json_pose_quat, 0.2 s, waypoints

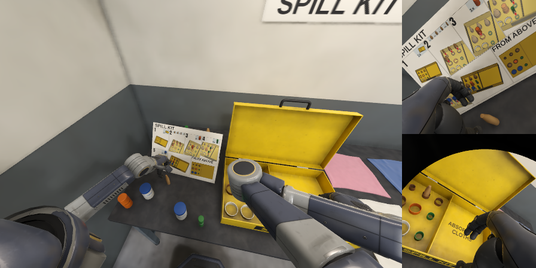R 307 -324 303, 0 0 -100, 99 -17 0, 46, tips 14 16 124, 24 77 126, 7 77 126, -10 40 66, -22 39 60. L 466 275 137, -1 0 -100, -100 0 1, 44, tips 15 -17 125, 24 -76 125, 6 -76 125, -10 -40 66, -21 -39 60. Base. Head 10 42. Camera 115 16 754, 73 13 -67, 18 -98 0
{"right": {"position": [0.307, -0.324, 0.303], "rotation": [0.000, 0.765, 0.644, -0.001], "gripper": 0.046, "thumb": [0.014, 0.016, 0.124], "index": [0.024, 0.077, 0.126], "middle": [0.007, 0.077, 0.126], "ring": [-0.010, 0.040, 0.066], "little": [-0.022, 0.039, 0.060]}, "left": {"position": [0.466, 0.275, 0.137], "rotation": [0.003, 0.707, -0.707, -0.001], "gripper": 0.044, "thumb": [0.015, -0.017, 0.125], "index": [0.024, -0.076, 0.125], "middle": [0.006, -0.076, 0.125], "ring": [-0.010, -0.040, 0.066], "little": [-0.021, -0.039, 0.060]}, "base": [0.000, 0.000, 0.000], "head": [0.176, 0.735]}

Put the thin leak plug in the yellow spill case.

{"right": {"position": [0.308, -0.323, 0.303], "rotation": [0.000, 0.762, 0.648, 0.001], "thumb": [0.014, 0.017, 0.124]}, "left": {"position": [0.466, 0.274, 0.128], "rotation": [0.001, 0.707, -0.707, 0.000], "middle": [0.006, -0.077, 0.126], "little": [-0.022, -0.039, 0.060]}, "base": [-0.001, 0.000, 0.001], "head": [0.185, 0.734]}
